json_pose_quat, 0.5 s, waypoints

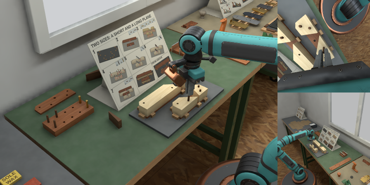R 363 -88 958, -2 0 -100, -65 76 1, 7. Base. Camera 340 978 1730, 17 -79 -60, -98 -20 -1
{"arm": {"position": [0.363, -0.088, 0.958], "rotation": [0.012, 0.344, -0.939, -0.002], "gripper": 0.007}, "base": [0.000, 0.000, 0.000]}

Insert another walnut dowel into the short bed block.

{"arm": {"position": [0.363, -0.088, 0.931], "gripper": 0.000}}
